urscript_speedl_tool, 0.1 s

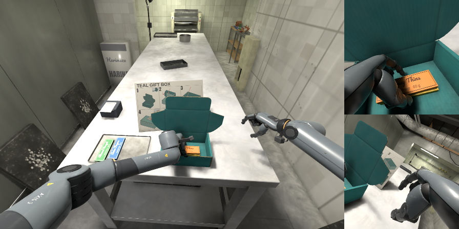R 359 488 522, -26 90 36, -29 -43 86, 34, tips 17 12 124, 27 81 125, 6 44 75, -13 40 67. L 65 649 534, 39 92 -2, 10 -6 -99, 35, tips 17 -11 124, 27 -81 125, 6 -44 73, -13 -40 65. Base. Head 3 38. Camera 683, 0 62 79, 100 0 0

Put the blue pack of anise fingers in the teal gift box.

speedl(in_tool([0.000, 0.000, 0.000, 0.00, 0.00, 0.00]), a=5) # right
rq_move(162) # right
set_thumb([0.000, 0.000, 0.000]) # right
set_index([0.000, 0.000, 0.000]) # right
set_middle([0.000, 0.000, 0.000]) # right
set_ring([0.000, 0.000, 0.000]) # right
speedl(in_tool([0.043, 0.005, -0.111, -0.01, 0.04, 0.00]), a=5) # left
rq_move(161) # left
set_thumb([0.000, 0.000, 0.000]) # left
set_index([0.000, 0.000, 0.000]) # left
set_middle([0.000, -0.005, 0.010]) # left
set_ring([0.000, 0.000, 0.000]) # left
set_base([0.000, 0.000, 0.00])
set_head([0.00, 0.00])
